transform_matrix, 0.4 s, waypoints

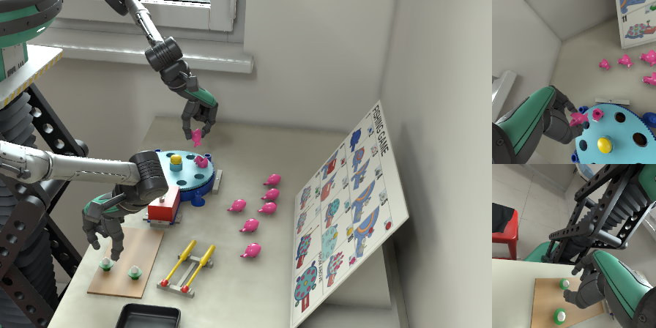R 253 -183 835, 1 1 -100, -89 46 0, 20, tips 15 22 125, 15 71 126, 6 44 74, -10 40 66, -21 39 60. L 341 211 884, -12 -4 -99, -75 -66 12, 12, tips 15 -26 124, 15 -61 125, 7 -45 63, -10 -43 56, -22 -42 51. Base. Camera 597 -1025 1549, -9 86 -51, 99 14 5
right matrix: -0.464 -0.886 0.006 0.253 -0.886 0.464 0.008 -0.183 -0.010 -0.001 -1.000 0.835; gripper: 0.020; thumb: 0.015 0.022 0.125; index: 0.015 0.071 0.126; middle: 0.006 0.044 0.074; ring: -0.010 0.040 0.066; little: -0.021 0.039 0.060
left matrix: 0.656 -0.745 -0.122 0.341 -0.753 -0.656 -0.039 0.211 -0.051 0.117 -0.992 0.884; gripper: 0.012; thumb: 0.015 -0.026 0.124; index: 0.015 -0.061 0.125; middle: 0.007 -0.045 0.063; ring: -0.010 -0.043 0.056; little: -0.022 -0.042 0.051
base: 0.000 0.000 0.000

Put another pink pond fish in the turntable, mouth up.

left matrix: 0.904 -0.401 -0.150 0.316 -0.395 -0.916 0.067 0.227 -0.164 -0.002 -0.986 0.862; gripper: 0.000; thumb: 0.016 -0.036 0.122; index: 0.017 -0.051 0.122; ring: -0.010 -0.042 0.056; little: -0.021 -0.041 0.051
